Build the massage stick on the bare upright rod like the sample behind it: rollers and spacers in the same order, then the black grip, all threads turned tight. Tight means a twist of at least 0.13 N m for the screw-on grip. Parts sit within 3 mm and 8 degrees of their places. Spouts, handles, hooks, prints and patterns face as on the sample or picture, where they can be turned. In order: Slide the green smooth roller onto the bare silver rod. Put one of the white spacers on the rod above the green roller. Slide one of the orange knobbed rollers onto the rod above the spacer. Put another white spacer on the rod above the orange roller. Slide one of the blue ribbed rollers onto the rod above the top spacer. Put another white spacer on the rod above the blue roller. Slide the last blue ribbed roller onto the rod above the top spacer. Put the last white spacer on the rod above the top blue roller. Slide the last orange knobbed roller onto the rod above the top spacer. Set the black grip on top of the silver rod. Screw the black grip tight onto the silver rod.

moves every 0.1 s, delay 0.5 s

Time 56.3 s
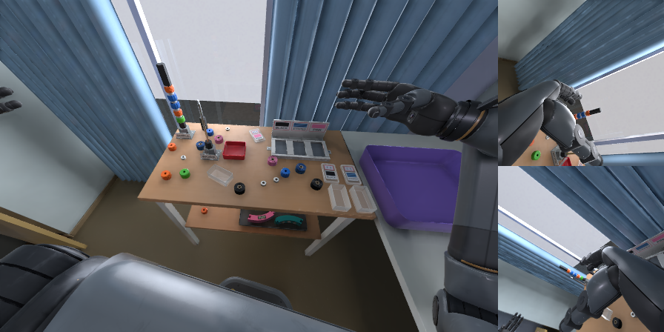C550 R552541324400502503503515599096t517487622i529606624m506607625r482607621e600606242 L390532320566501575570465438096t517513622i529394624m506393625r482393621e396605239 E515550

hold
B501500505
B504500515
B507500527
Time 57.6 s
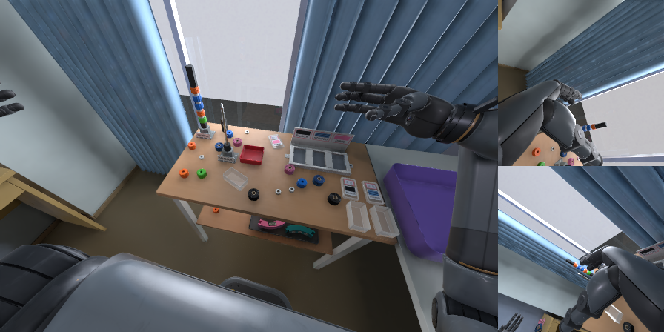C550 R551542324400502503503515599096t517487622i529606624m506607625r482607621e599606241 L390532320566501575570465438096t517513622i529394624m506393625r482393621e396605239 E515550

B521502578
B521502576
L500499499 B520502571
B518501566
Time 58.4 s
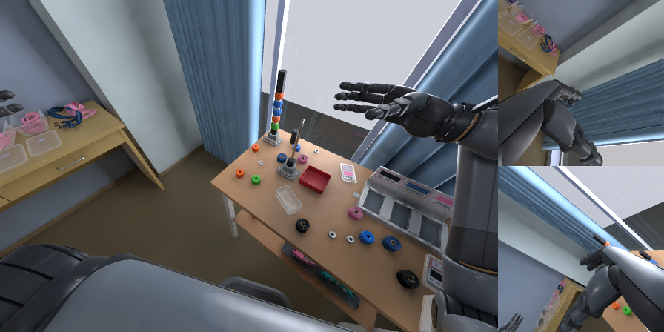C550 R551542324400502503503515599096t517487622i529606623m506607625r482607621e599606245 L390533320566501575570465438096t517513622i529394624m506393625r482393621e396605237 E515550

R501500499 L501500500 B507501526
B504501515
R502500499 L501499500
L501499500
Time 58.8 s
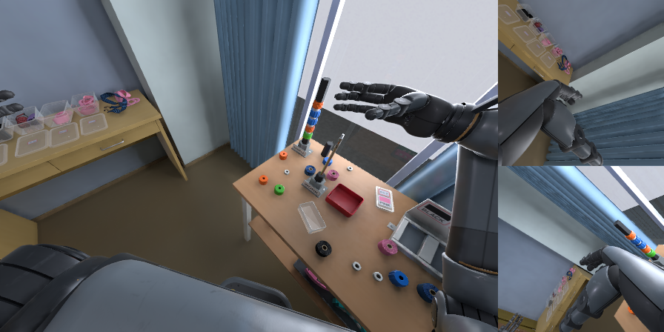C550 R551542324400502503503515599096t517487622i529606623m506607625r482607621e599606244 L390532320566501575570465438096t517513622i529394624m506393625r482393621e396605237 E515550

hold
hold
hold
hold
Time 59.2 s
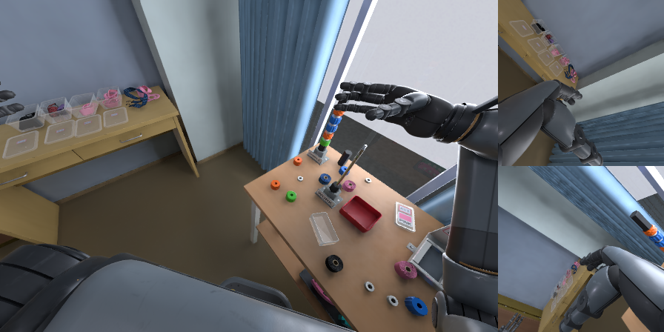C550 R551542324400502503503515599096t517487622i529606624m506607625r482607621e600606241 L390533320566501575570465438096t517513622i529394623m506393625r482393621e396605238 E515550

hold
E496501
E477503
E445508
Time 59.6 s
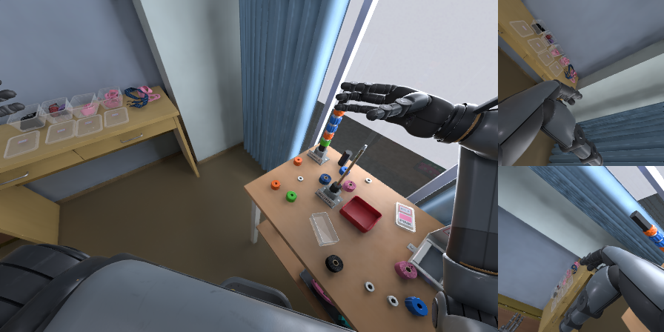C550 R552542324400502503503515599096t517487622i529606624m506607625r482607621e600606241 L390532320566501575570465438096t517513622i529394624m506393625r482393621e396605239 E515550

E412513
E388517
E380518
E390516
E417512
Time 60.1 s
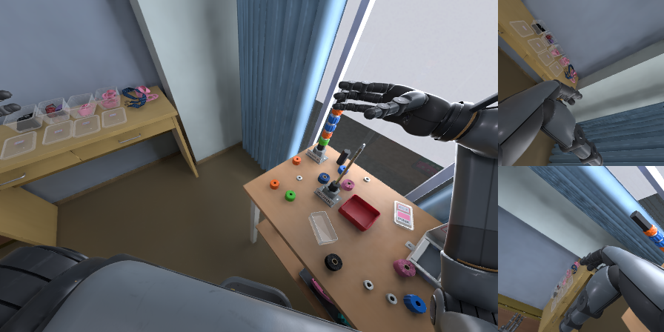C550 R549542326400502501501515599096t517487622i529606623m506607625r482607621e599606244 L388532317564501576572465440096t517513622i529394623m506393625r482393621e396605236 E514550

hold
hold
L500500501
hold
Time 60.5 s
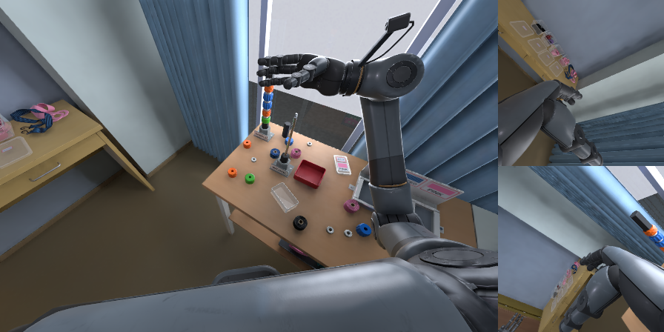C554 R499540339411502454454515588096t517487622i529606623m506607625r482607621e581605291 L360531256521501598592465481096t517513622i529394623m506393625r482393621e405604188 E485554

hold
R501500500
hold
R500500500
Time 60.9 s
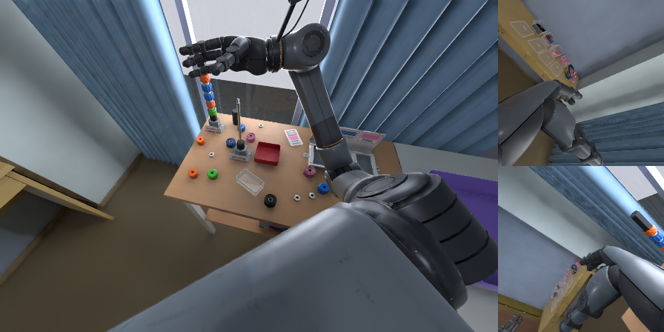C556 R475540337424502435436515576096t517487622i529606623m506607625r482607621e566604308 L358530226499501600594465501096t517513622i529394623m506393625r482393621e417603169 E473556

R499499500499500501500
R498496499497500501500 L500500499
R497493498494500502500e500499501
R495490498491500504500e501499500
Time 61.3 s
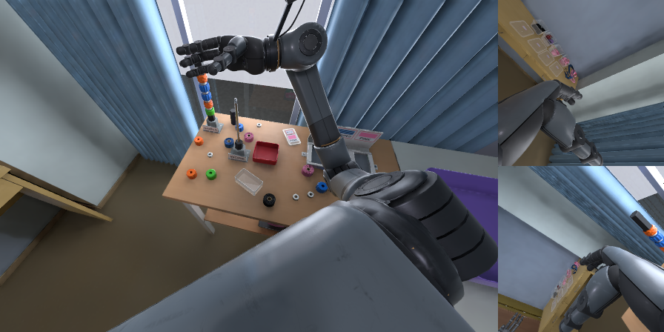C556 R475540337424502435436515575096t517487622i529606623m506607625r482607621e566604308 L358530225499501600594465502096t517513622i529394624m506393625r482393621e417603169 E473556

R495488498488501505500e501500500
R494485498485500506500e500500501
R494482498482500508500e500500500
R493480497478499509500e500500500
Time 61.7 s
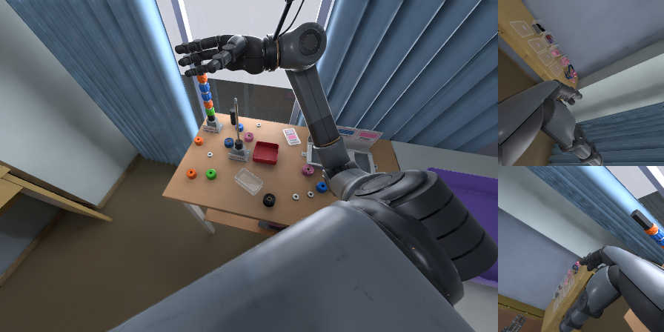C556 R474538337424498435436517575096t517487622i529606623m506607625r482607621e566604308 L358530225499501600594465502096t517513622i529394624m506393625r482393621e417603169 E473556

R494479497475498509500e499500500
R495478499473497510500e499500501
R495477501470496511500e499500501
R495477502466494511500e499500501
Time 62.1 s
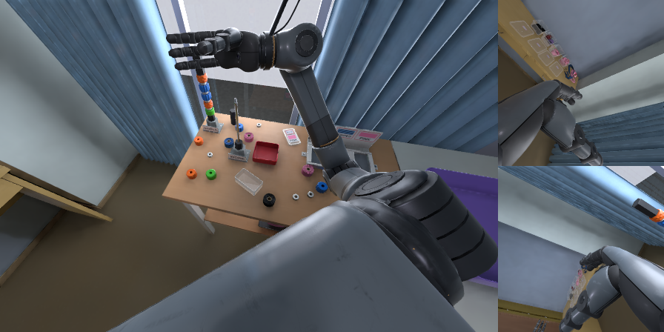C556 R471531336425477438434527570096t517487622i529606623m506607625r482607621e566604309 L358530225499501600594465502096t517513622i529394624m506393625r482393621e417603169 E473556

R496479503463493511500e499499500
R498481506461491512500e500500500
R498484508459489513500
R498488510456487513500
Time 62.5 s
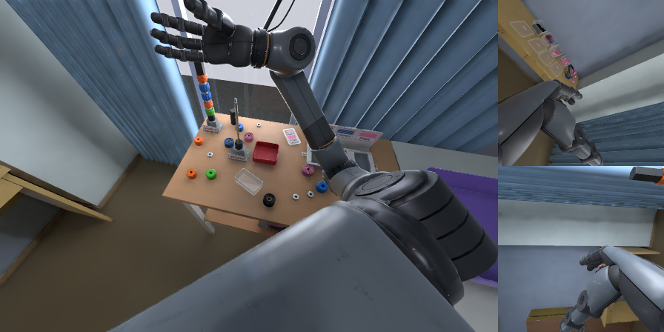C556 R469521336432447449427540556096t517487622i529606623m506607625r482607621e565603309 L358530225499501600594465502096t517513622i529394624m506393625r482393621e417603169 E473556

R497492512453486513500
R497497513452484513500
R496503515450482514500
R494510515449482515500
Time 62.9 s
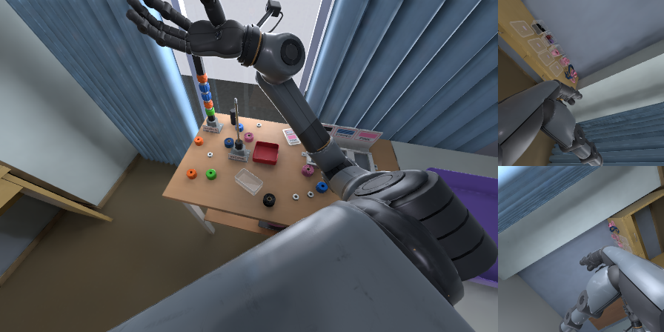C556 R468510340452413487412546514096t517487622i529606623m506607625r482607621e564603309 L358530225499501600594465502096t517513622i529394624m506393625r482393621e417603169 E473556

R492516514449482516500
R491521513448482517500e499501500
R490526511448482517500e501499501
R490530508448483518500e501498501
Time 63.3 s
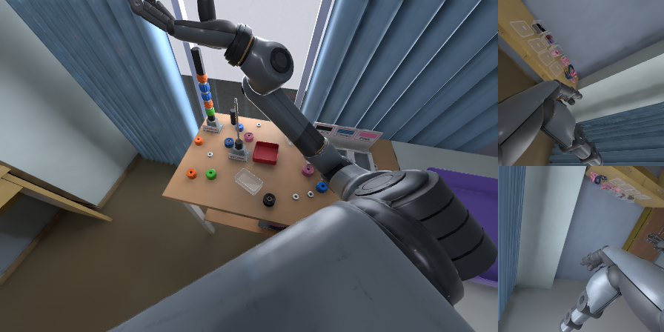C556 R468508346466412535407524472096t517487622i529606623m506607625r482607621e565603310 L358530225499501600594465502096t517513622i529394624m506393625r482393621e417603169 E473556

R489534506447485519500e501499501
R489537502448487519500e500499501
R489540499449490519500e501499501
R490541496451493519500e501498501
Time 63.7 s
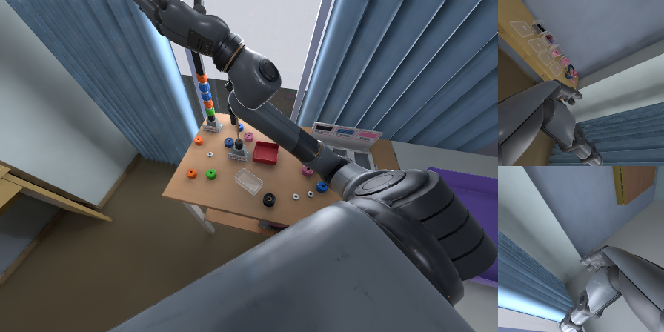C556 R464517354468452581420468449096t517487622i529606623m506607625r482607621e565603310 L358530225499501600594465502096t517513622i529394624m506393625r482393621e417603169 E473556

R492541494452496519500e500498502
R494541492453499518500e500499502
R496541491456502516500e500498502
R498540490459504515500e501498501
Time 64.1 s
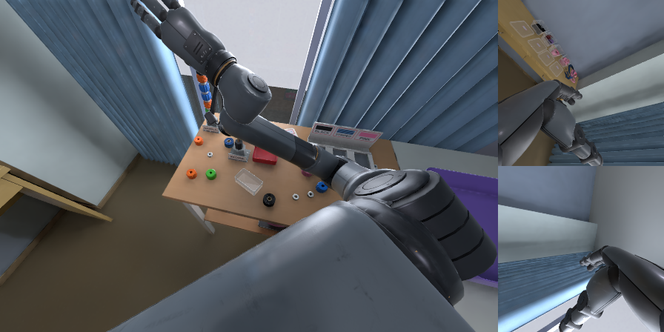C556 R458537356452516586450414488096t517487622i529606623m506607625r482607621e565602310 L358530225499501600594465502096t517513622i529394624m506393625r482393621e417603169 E473556

R501539489462507514500e501499501
R503538487464509513500e500499501
R505536487467511511500e500499501
R506533487471512509500e500499501
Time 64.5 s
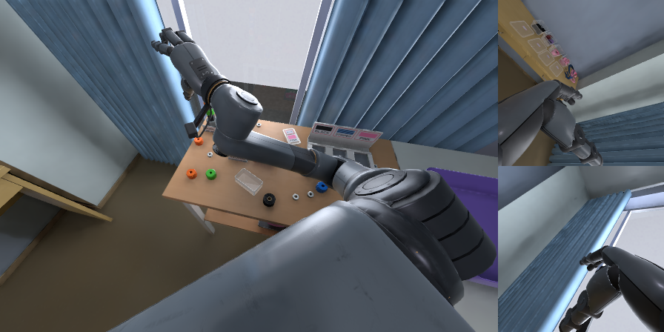C556 R455554352440550563472414543096t517487622i529606623m506607625r482607621e565602311 L358530225499501600594465502096t517513622i529394624m506393625r482393621e417603169 E473556

R508530488474513507500e499499502
R509528489477513506500e499499502
R509524490481513504500e499499502
R510522490483512503500e499499501
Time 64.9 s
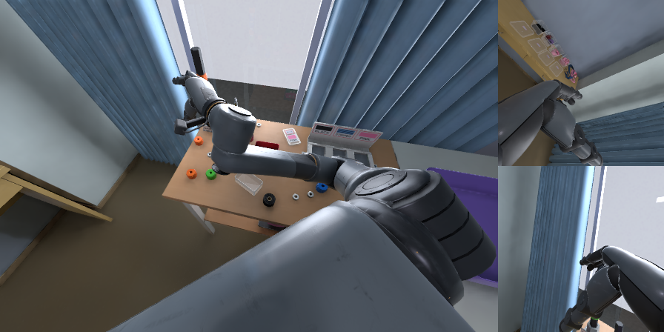C556 R455574346432565534498452588096t517487622i529606623m506607625r482607621e566602310 L358530225499501600594465502096t517513622i529394624m506393625r482393621e417603169 E473556

R510518491486511502500e500499501
R509515492489510502500e499499501
R507512494491508501500e499499501
R506510495493507500500e499500501
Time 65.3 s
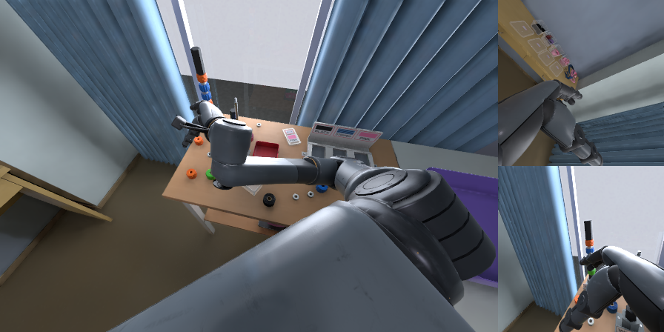C556 R458585341431568525517483597096t517487622i529606623m506607625r482607621e566602311 L358530225499501600594465502096t517513622i529394624m506393625r482393621e417603169 E473556

R505507496495505500500e499500500
R503504498497503500500
R501502499
R500501500500500500500
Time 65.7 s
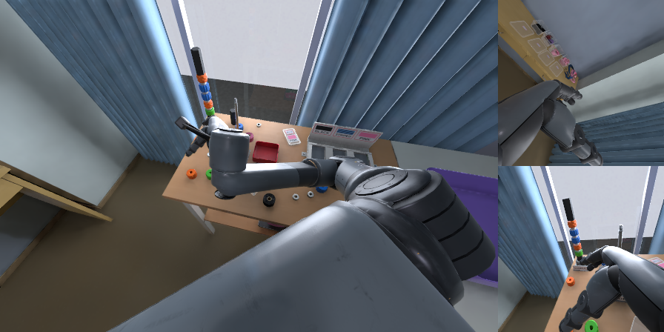C556 R463593337432570522534503594096t517487622i529606623m506607625r482607621e566602311 L358530225499501600594465502096t517513622i529394623m506393625r482393621e417603169 E473556

R500500500
hold
hold
hold
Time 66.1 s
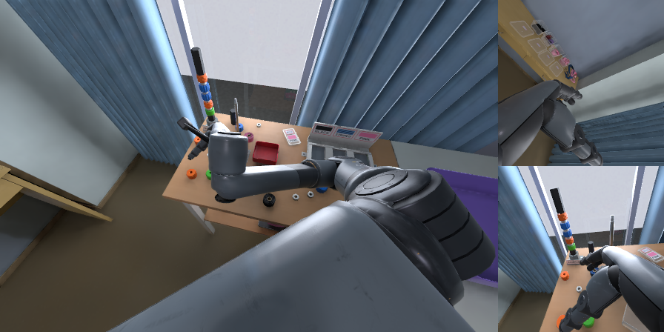C556 R464596335433571522540509591096t517487622i529606623m506607625r482607621e565602311 L358531225499501600594465502096t517513622i529394624m506393625r482393621e417603169 E473556

hold
Rm500490501r500497501
Rm500466493r502477499
Ri500499500m500445472r505443481
Rm500452458r504441456
Rm500475463r502463451
hold
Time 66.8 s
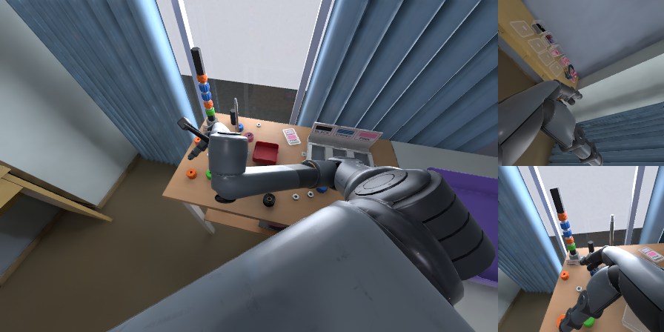C556 R464596335433571522539509591096t517487622i529606623m506607625r482607621e565602311 L358531225499501600594465502096t517513622i529394624m506393625r482393621e417603169 E473556

Rm500498493r500499489
Rm500499495r500500495
R500502501t500504501i499491501r500501496
R499507503500498500500t500509502i499486502
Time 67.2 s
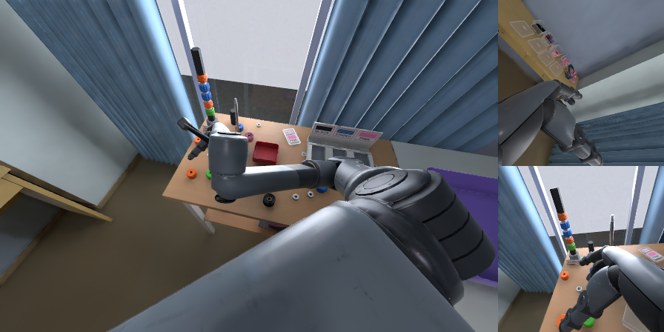C556 R464596335433571522539509591072t517487622i529605624m506547590r487544590e565602311 L358531225499501600594465502096t517513622i529394624m506393625r482393621e417603169 E473556

R500514504500496501500t500510501i499485501
R502523503500493501500t500512500i499487500e526495492
R505531501500490502500t500512500i499489500e535492488
R509536499500488502500t500512500i500495500e540490483
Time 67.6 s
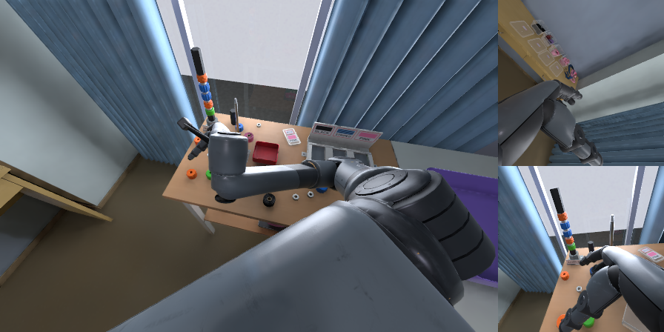C556 R464596335433571522539509591070t517487622i529604624m506544576r487540568e565602311 L358530225499501600594465502096t517513622i529394624m506393625r482393621e417603169 E473556

R513539498500487502500t500507500i500497500e542486480
R516539496499487503500t500505500i500498500e542481479
R520535494499487503500t499500500
R524526494500489502500t500507500i499491499m500500499r500500499
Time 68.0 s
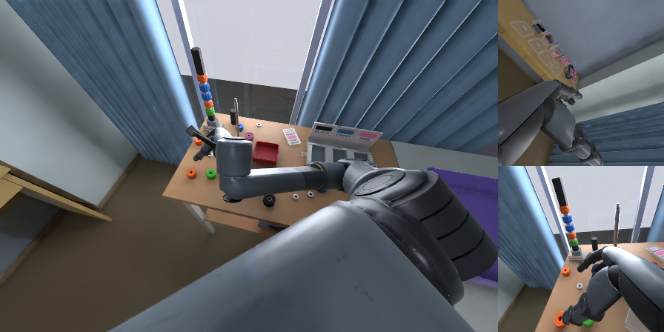C556 R464604337431570516532509594047t517501623i527585625m506544575r487540566e572601308 L358531225499501600594465502096t517513622i529394624m506393625r482393621e417603169 E473556

R523516495500492501500t500502500i500499500m500501500r500500501
R518507497500495501500i500502500m500500501r500500501
R511500499m500500501
R505499500
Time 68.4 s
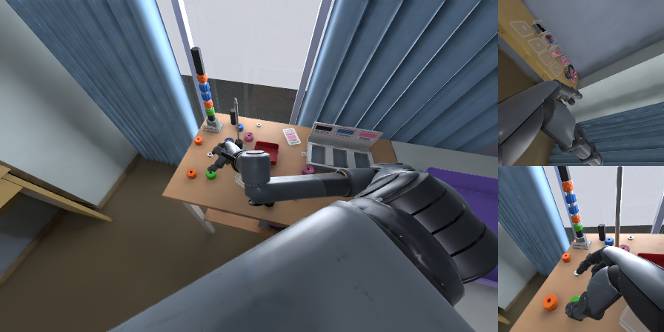C556 R471622334426567500510511599035t517510624i527580625m506544575r487540566e593593298 L358530225499501600594465502096t517513622i529394624m506393625r482393621e417603169 E473556

hold
hold
R491506503
R481513504
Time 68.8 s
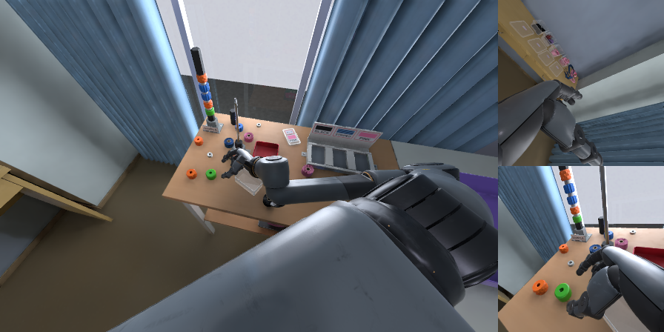C556 R479626333425566495502510599032t517513624i526579625m506544575r487540567e602585293 L358530225499501600594465502096t517513622i529394624m506393625r482393621e417603169 E473556

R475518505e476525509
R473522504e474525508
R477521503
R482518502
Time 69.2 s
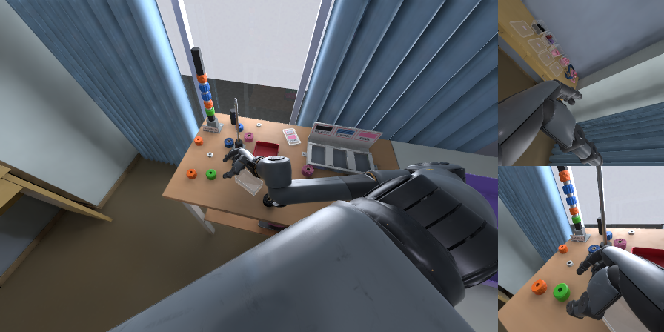C556 R479626333426567495502510599033t517512624i527580625m506544575r487540567e602584293 L358530225499501600594465502096t517513622i529394624m506393625r482393621e417603169 E473556

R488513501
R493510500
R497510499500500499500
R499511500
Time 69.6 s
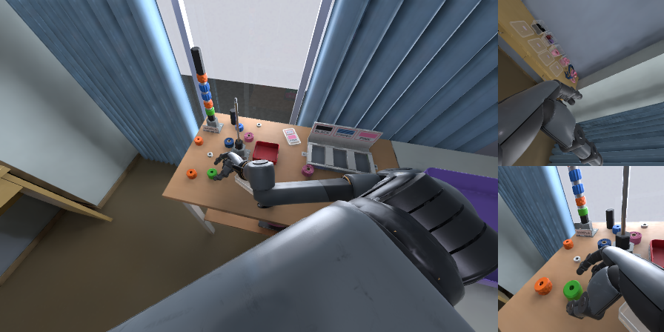C556 R468635335425566495502510599033t517512624i527580625m506544575r487540567e593595296 L358530225499501600594465502096t517513622i529394624m506393625r482393621e417603169 E473556

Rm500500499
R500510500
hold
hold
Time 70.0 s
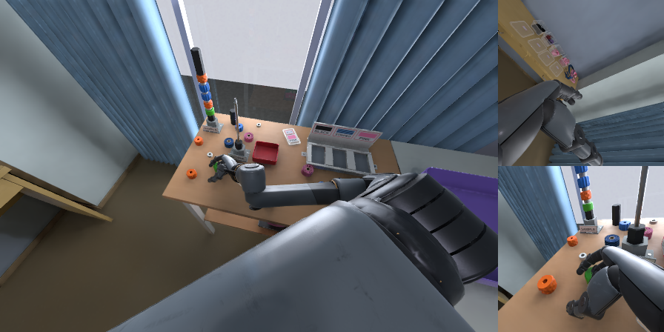C556 R463638336426567496502508600033t517512624i527580625m506544575r487540567e586601297 L358530225499501600594465502096t517513622i529394623m506393625r482393621e417603169 E473556

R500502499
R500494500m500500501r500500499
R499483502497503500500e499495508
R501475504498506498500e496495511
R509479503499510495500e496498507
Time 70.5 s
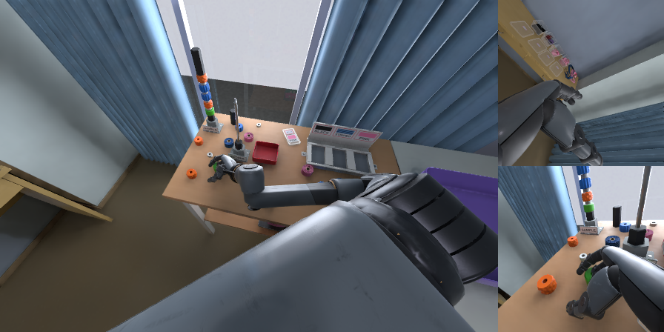C556 R463638336426568497502507600033t517512624i527580625m506544574r487540567e585601297 L358530225499501600594465502096t517513622i529394624m506393625r482393621e417603169 E473556

R518486502499514492500r500500501 L500500500
R523493500499516491500
R524496499499516491500
R521499497500514492500
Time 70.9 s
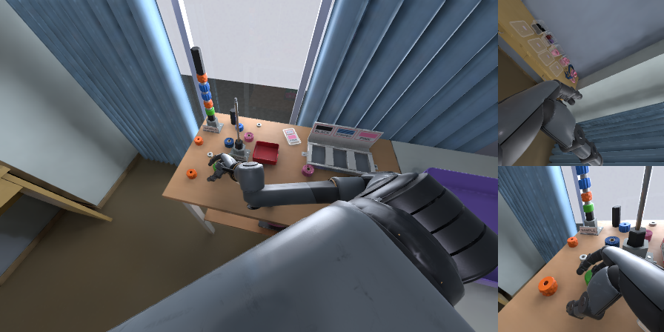C556 R463635336427568496504510599033t517512624i527580625m506544575r487540566e586600298 L358530225499501600594465502096t517513622i529394624m506393625r482393621e417603169 E473556

R518500497500511493500
R514502498500508495500
R510504500500505497500e501499500
Re501498501
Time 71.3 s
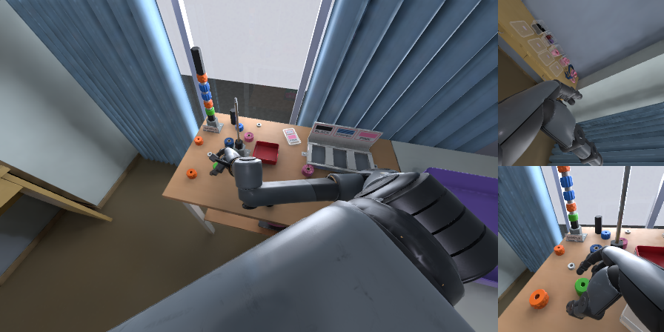C556 R471629337436576510527510596033t517512624i527580625m506544575r487540567e584601298 L358530225499501600594465502096t517513622i529394623m506393625r482393621e417603169 E473556

hold
hold
hold
R495504504
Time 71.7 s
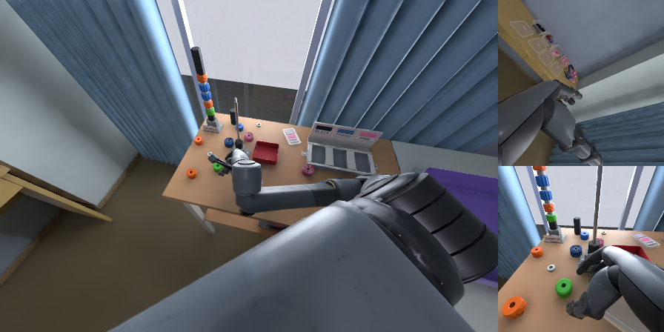C556 R479629336445581519541507591033t517512624i527580625m506544575r487540567e583603297 L358530225499501600594465502096t517513622i529394624m506393625r482393621e417603169 E473556

R489507509
R485511511 L500500500
R484514510
R486514508
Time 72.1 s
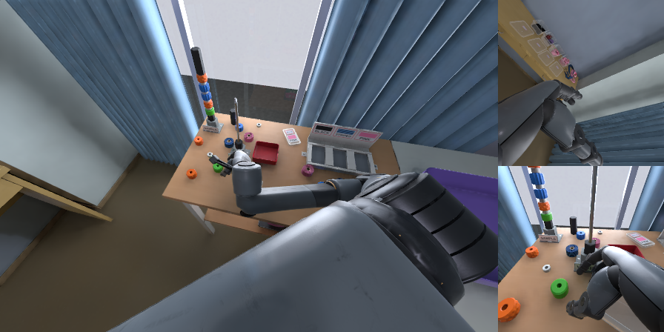C556 R479630336446582519542507590033t517512624i527580625m506544575r487540567e583603297 L358530225499501600594465502096t517513622i529394623m506393625r482393621e417603169 E473556

R489513507
R492511505e493501504
R495509503
R497506501
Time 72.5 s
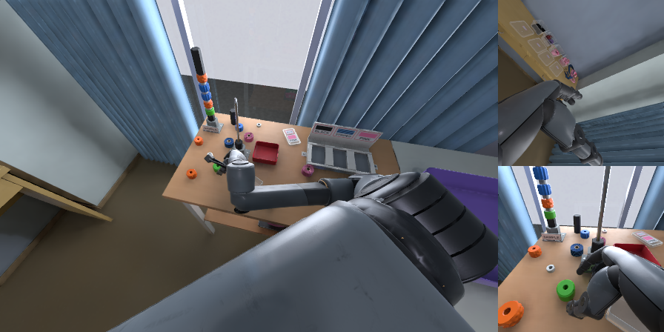C556 R474634340446582519542507590033t517512624i527580625m506544575r487540567e579604298 L358530225499501600594465502096t517513622i529394624m506393625r482393621e417603169 E473556

R498503500
R500502500
hold
hold
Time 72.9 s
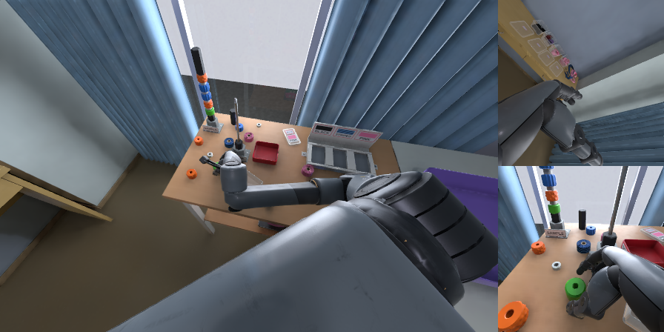C556 R470639343446582519542507590033t517512624i527580625m506544575r487540567e574606300 L358530225499501600594465502096t517513622i529394623m506393625r482393621e417603169 E473556

hold
Rt500505500i500495500
hold
Rt500505500i500495500
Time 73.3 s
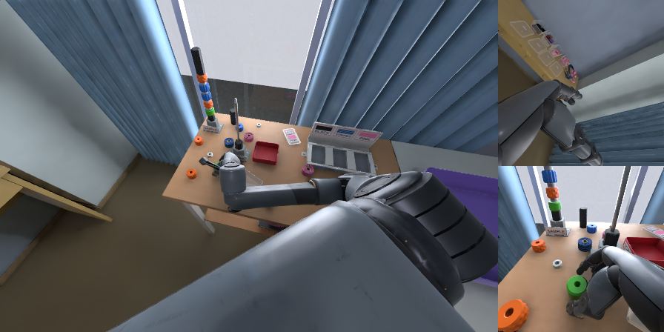C556 R469641343446582519542507590033t517512624i527580625m506544575r487540567e573607300 L358530225499501600594465502096t517513622i529394624m506393625r482393621e417603169 E473556

Rt500504500i500495500
Rt500504500i500495500
Rt500504500i500495500
Rt500504500i500495500
Rt500502500i500498500m500500499r500500499
Rt501506499i500494498m500500498r500500498
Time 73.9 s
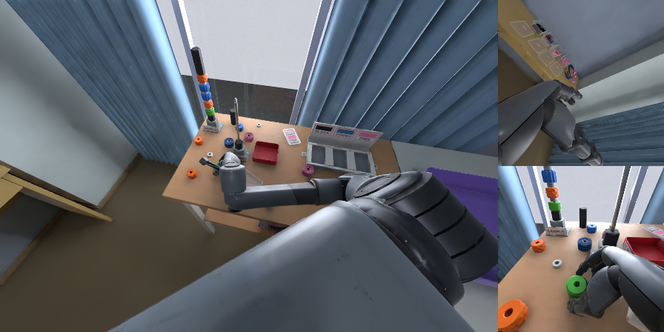C556 R469641343446582519542507590025t517517624i526575625m506544575r487540567e574607300 L358530225499501600594465502096t517513622i529394624m506393625r482393621e417603169 E473556

Rt501510498i499490497m500500497r500500497
R500497500m500500497r500500497
R500493500t501511498i499490498m500500497r500500497
R500486500m500500497r500500497
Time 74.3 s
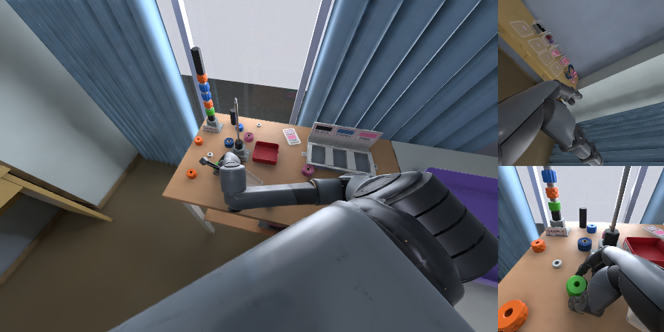C556 R469641343446582519542507590021t517520624i526571625m506544575r487540567e574607300 L358530225499501600594465502096t517513622i529394623m506393625r482393621e417603169 E473556

R500477501m500500497r500500497
R499468501500499500500m500500497r500500497e498495509
R499461502500498500500e497492513
R499455502499496500500m500500497r500501497e497491514
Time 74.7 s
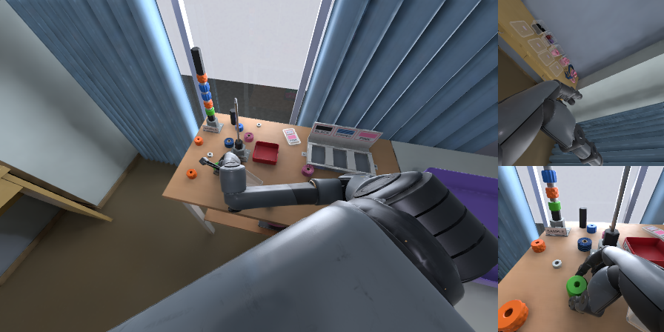C556 R469640343446582519542507590019t516521623i526570625m506544572r487541564e574607300 L358530225499501600594465502096t517513622i529394624m506393625r482393621e417603169 E473556

R500449504500495500500e495490516
R500448505500495500500t503510498m500500497e492490517
R499447506500495500500m500501498r500501499e489489518
R500447507500495500500e488487519
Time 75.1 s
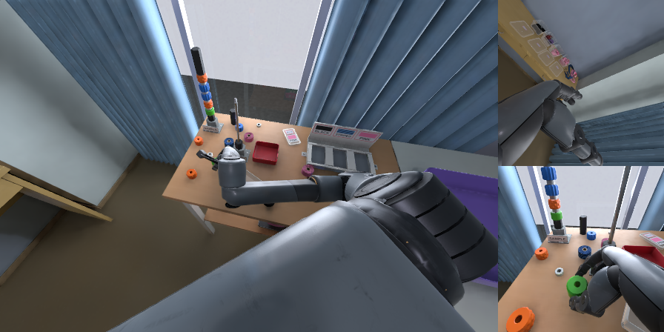C556 R469631343445581519542507591019t516521623i526570625m506544568r487541560e573606302 L358530225499501600594465502096t517513622i529394624m506393625r482393621e417603169 E473556

R501447508500495500500e487486520
R503449509500495499500e486486519
R505448511500495500500e486484518
R508449513500495500500e489483517
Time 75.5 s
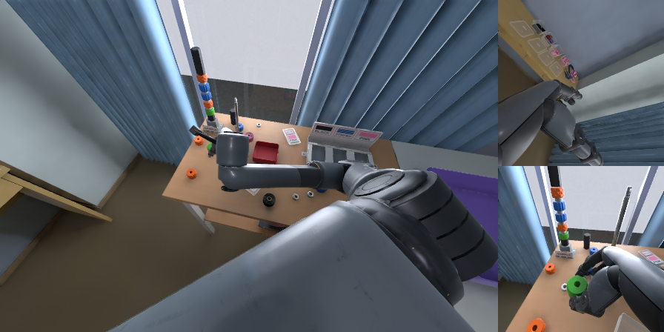C556 R469607345444581514535507593019t516521623i526570625m506544565r487542557e570600310 L358530225499501600594465502096t517513622i529394624m506393625r482393621e417603169 E473556

R513452515500495500500e492483515
R521456517500496500500
R530465518500496500500
R539477518501495500500e531489495
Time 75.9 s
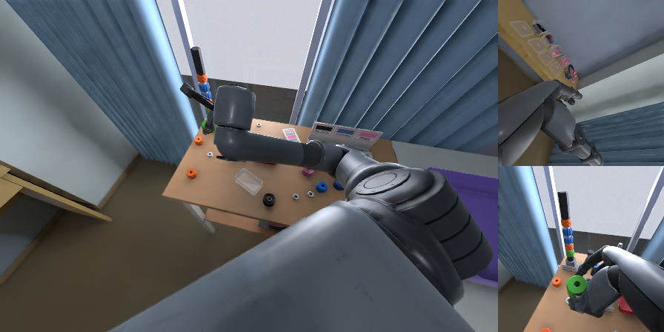C556 R470584348443582510527507596020t517521623i526570625m506545564r486542557e564594319 L358530225499501600594465502096t517513622i529394624m506393625r482393621e417603169 E473556

R547492516501495500500e543497483
R547504511500496500500e536510475
R539513507500496500500
R527516504500497500500
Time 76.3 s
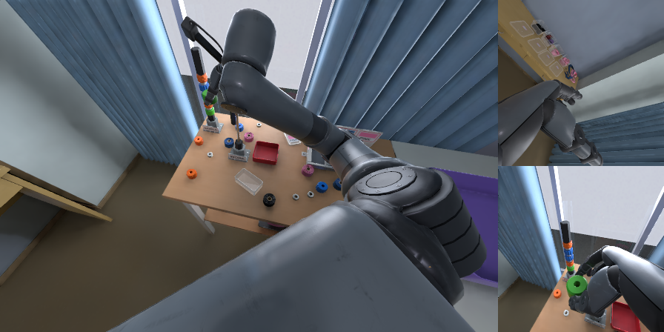C556 R477564355443582506520508598020t517521623i526570625m506545564r486542557e564588323 L358530225499501600594465502096t517513622i529394624m506393625r482393621e417603169 E473556

R515515502500498500500
R507511501
R503505500
R501501500
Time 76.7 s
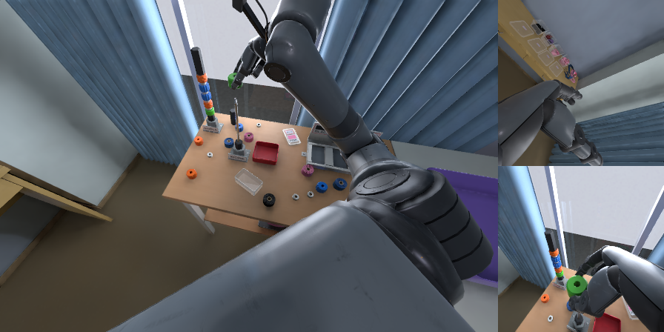C556 R494561360442582502514507599020t517521623i526570625m506545564r486542557e576589317 L358530225499501600594465501096t517513622i529394624m506393625r482393621e417603169 E473556

hold
hold
R493500501500499500500
R486500502
